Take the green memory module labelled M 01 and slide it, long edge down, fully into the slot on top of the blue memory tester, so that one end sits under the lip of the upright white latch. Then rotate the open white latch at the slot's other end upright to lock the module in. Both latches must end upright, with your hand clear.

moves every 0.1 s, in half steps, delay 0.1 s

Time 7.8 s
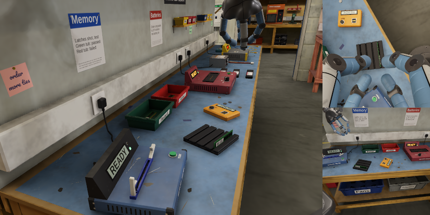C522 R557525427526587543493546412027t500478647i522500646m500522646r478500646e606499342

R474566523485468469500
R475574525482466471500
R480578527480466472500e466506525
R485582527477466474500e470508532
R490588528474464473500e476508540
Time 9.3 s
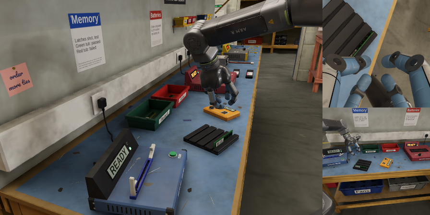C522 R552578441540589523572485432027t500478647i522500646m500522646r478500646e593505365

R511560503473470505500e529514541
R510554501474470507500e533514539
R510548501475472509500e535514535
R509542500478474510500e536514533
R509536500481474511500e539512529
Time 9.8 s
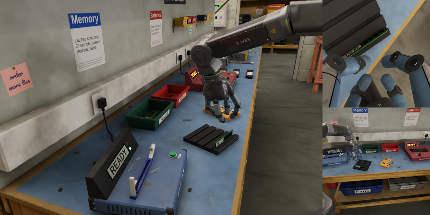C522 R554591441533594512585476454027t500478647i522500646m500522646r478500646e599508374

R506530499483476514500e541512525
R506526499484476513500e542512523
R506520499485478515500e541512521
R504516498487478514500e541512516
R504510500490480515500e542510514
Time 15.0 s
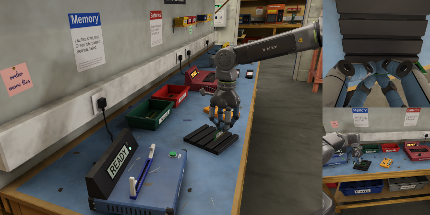C522 R552600442499600501600501505002t500492645i508499645m499509645r491502645e623517385

R436420433508476514500i469502476r532496475e519488476
R428436423506476515500e522502495
R423452417508476514500e515506503
R418472413508478514500
R414486410509478513500
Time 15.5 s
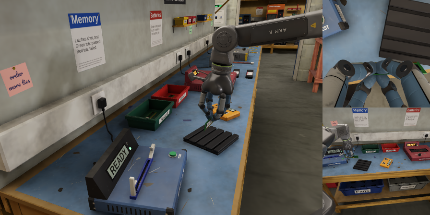C522 R538584427488599505597511522002t500492645i508499645m499509645r491501645e626514380

R414496410508480514500
R413500408509480513500
R413502408509480513500i469503476m503468474r532495475
R413502408511478512500e458484486
R413500408509478513500e455482484
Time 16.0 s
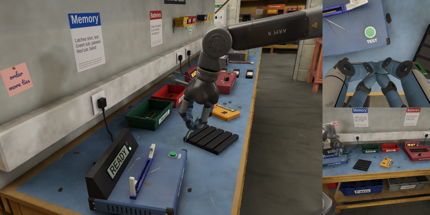C522 R519582407477597510591518538002t500492645i508499645m499509645r491501645e622512379

R414500410511480512500
R417508415510482510500
R423524426510484510500
R438538445507488508500
R459548468503492505500t499522485i469504476m504468475r532494475
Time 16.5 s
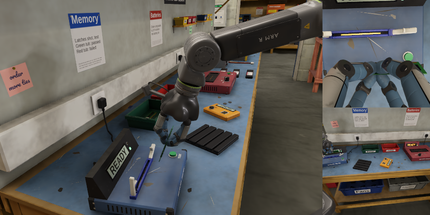C522 R500583388468594513583521552002t500492645i508499645m499509645r491501645e610509375

R478542489502496504500
R492528498
hold
hold
hold
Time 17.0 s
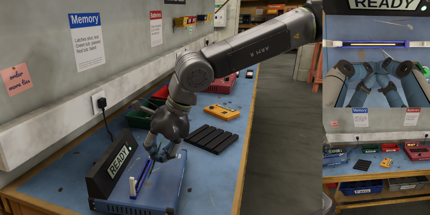C522 R494591384465593514580522556002t500491645i508499645m499509645r491501645e605508375

R489508506
R479518512497502499500t499522485i469505476r532493475
R469526515
R470528512
R472526504498500501500
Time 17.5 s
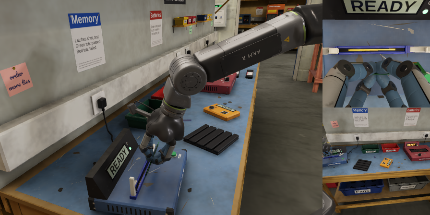C522 R491594386465593513581522555002t500491645i508499645m499509645r491501645e601510377

R478524494
R483520486
R487516484e482498492
R490512490t499522485m505468475r532492475
R493510495
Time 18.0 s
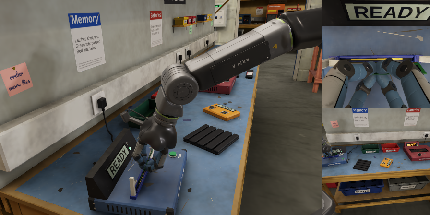C522 R487599384465593512580523555002t500491645i508499645m499509645r491501645e596511379

R496510500499500498500
R496510502
R496508502500500496500
hold
hold
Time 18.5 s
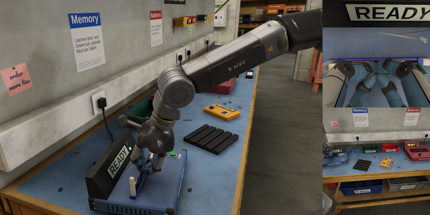C522 R486600384466593512581522555002t500491645i508499645m499509645r491501645e594512379

Rt499522485i469506476r532491475
Rt499522485
Rt499522485
R501508502t499522485
R499514503t499522485m506468475r532490475
R499520503t499522485
R499524503502502499500t499522485i469507476
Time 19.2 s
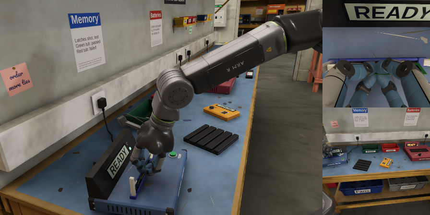C522 R486601384467593512581521555002t500491645i508499645m499509645r491501645e593512380

R498526501503500496500t499522485
R498528501t499522485m506468474
R497528499501500493500t500523484i469500475m501468475r532499475
R499530498499502489500
R499528498494502485500
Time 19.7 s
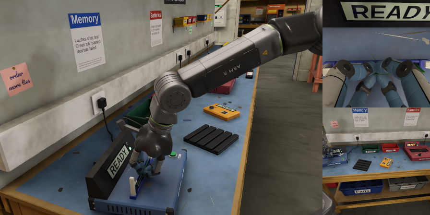C522 R485603384469594514581519555002t500492645i508499645m498509645r491502645e591513380

R498528501489502481500
R495528503485500476500
R493530504482500471500
R493532504481500469500
R495534503482500471500
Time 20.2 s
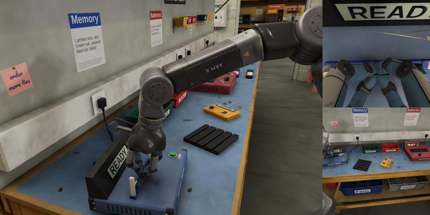C522 R484604385484599505584511552001t500492645i508499644m498509645r491502644e584519385

R495536503486500474500
R496536502492500477500
R500534500
R502530499
R504518500500500496500
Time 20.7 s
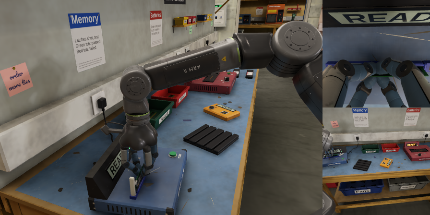C522 R483604385499600498586502552001t500492644i508499644m498509645r491502644e574526389

R504508500503500496500
R504506500
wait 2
R503506501t500517489i476501483m501475483r525498483
R501504502t500506497i491500495m500491495r509499495
R501502502t500499500i501500500m500501500r499500500
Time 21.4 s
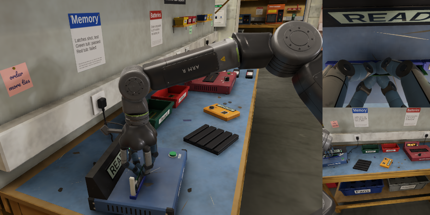C522 R483604385500600499586501552001t500492645i508499644m498509645r491502644e573526388

R501498502t500499500i501500500
R500482500499504498500t500498499i502500499m501501499r499500499
R500464500500514500500t500498499i501500499m500501499r499500499
R501450506500542500500t500498499i502500499m500501499
R504452516500570500500t500498500i502500500m500502500r499500500
